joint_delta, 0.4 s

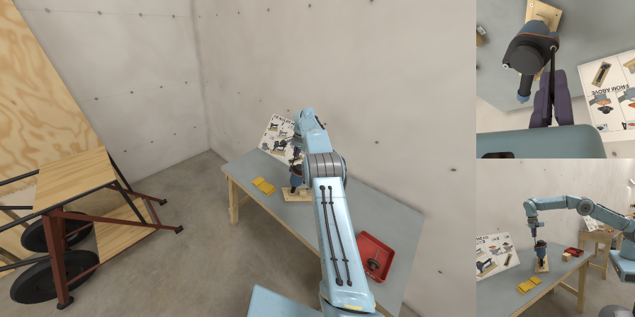R joints -18 59 -17 38 -18 103 14, 732 158 1088, -1 -1 -100, 62 79 -1, 4. Torso joints 584. Camera 21 214 1583, 73 27 -63, 34 -94 0

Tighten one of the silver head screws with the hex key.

R464498381532602494956496
